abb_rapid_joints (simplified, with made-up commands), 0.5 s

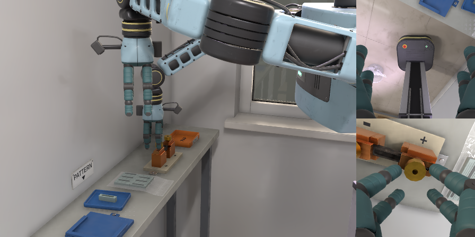R joints 89 73 -119 84 93 -60 -73, 442 -473 88, 0 0 -100, 11 99 0, 32, tips 18 -24 131, 19 24 131, -19 23 131, -19 -23 131. L joints 103 13 -88 78 -79 97 -23, 485 1 360, 0 0 -100, 0 -100 0, 112, tips 19 66 131, 19 -66 131, -19 -66 131, -19 66 131. Torso joints 788. Base. Camera 478 938 618, -8 -95 -30, -100 8 1
T_ROB_R: MoveAbsJ [88.6,72.8,-118.6,83.6,93.2,-60.2,-73.5], v10, fine, tool0;
T_ROB_R: g_MoveTo 31.9;
T_ROB_R: Set_thumb [18.2,-24.1,130.8];
T_ROB_R: Set_index [18.6,24.0,131.1];
T_ROB_R: Set_middle [-18.6,23.3,131.0];
T_ROB_R: Set_ring [-18.6,-23.1,130.8];
T_ROB_L: MoveAbsJ [103.0,12.6,-88.2,78.3,-78.5,97.0,-23.4], v10, fine, tool0;
T_ROB_L: g_MoveTo 111.7;
T_ROB_L: Set_thumb [18.6,66.1,131.0];
T_ROB_L: Set_index [18.6,-66.1,131.0];
T_ROB_L: Set_middle [-18.6,-66.1,131.0];
T_ROB_L: Set_ring [-18.6,66.1,131.0];
Set_torso [788.0];
Set_base [0.0,0.0,0.0];

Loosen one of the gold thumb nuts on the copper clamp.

T_ROB_R: MoveAbsJ [90.4,76.7,-120.5,85.2,93.1,-59.9,3.6], v50, fine, tool0;
T_ROB_R: g_MoveTo 31.8;
T_ROB_R: Set_thumb [18.2,-23.9,130.8];
T_ROB_R: Set_index [18.6,24.0,131.0];
T_ROB_R: Set_middle [-18.6,23.7,131.1];
T_ROB_R: Set_ring [-18.6,-23.6,130.9];
T_ROB_L: MoveAbsJ [103.1,12.6,-88.1,78.2,-78.4,97.1,-23.4], v10, fine, tool0;
Set_torso [786.7];
Set_base [-0.1,0.2,0.0];
